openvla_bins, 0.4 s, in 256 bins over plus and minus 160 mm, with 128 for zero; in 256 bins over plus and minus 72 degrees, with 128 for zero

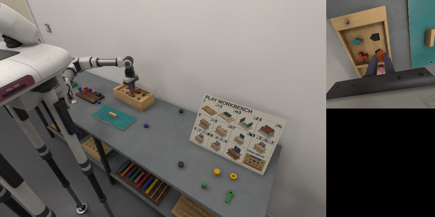R -230 -136 1347, 2 80 60, -60 49 -63, 19. Base. Camera 1651, -3 -80 -61

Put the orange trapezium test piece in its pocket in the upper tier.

128 124 137 128 131 130 24 128 128 128
